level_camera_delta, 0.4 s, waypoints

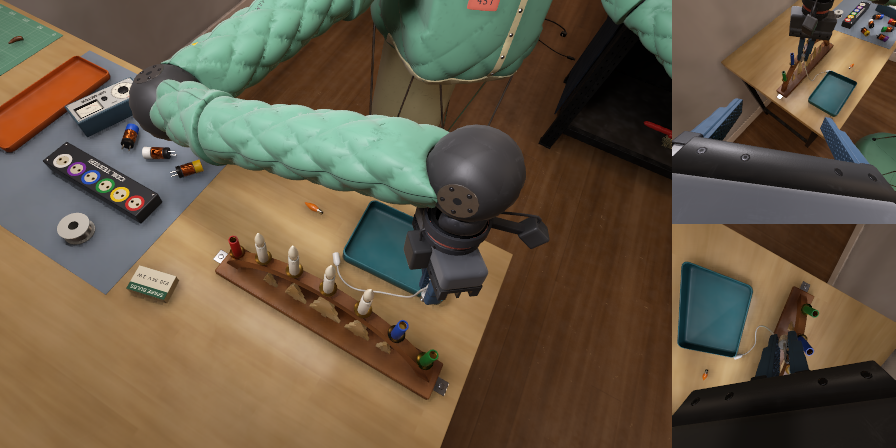R 159 491 185, 6 98 -18, 12 -18 -98, 13. L 438 346 187, -75 63 -21, -3 28 96, 110. Camera 680, 6 87 49, 100 -7 0

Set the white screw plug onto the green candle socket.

R515512435523481483497 L500500500500500500500
